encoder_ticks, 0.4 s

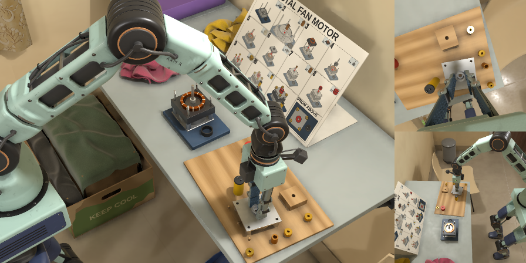R joints 29 47 0 95 0 38 -16, 494 -255 54, 0 0 -100, -21 -98 0, 27. Torso joints 410. Base. Camera -60 -761 1092, 41 55 -73, 80 -59 0
2374,2579,2048,3128,2043,2486,1866,27,410,0,0,2048

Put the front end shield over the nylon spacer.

2374,2569,2048,3130,2043,2493,1866,0,410,0,0,2048
